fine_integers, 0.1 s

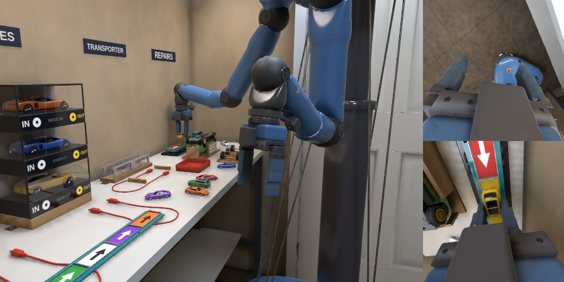R 418 -614 80, 0 0 -100, 88 -48 0, 30. L 312 413 144, 14 11 -98, 29 -96 -7, 94. Base. Camera 485 1032 356, -13 -97 -19, -99 13 -1
41813,-61436,8016,-26968,-16043,2,3000,31155,41264,14394,-30085,-4324,-2300,9400,0,0,0

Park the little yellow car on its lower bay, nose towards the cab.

41851,-61671,7909,-26985,-16101,38,2315,31168,41322,14356,-30088,-4325,-2292,9400,5,-6,-1
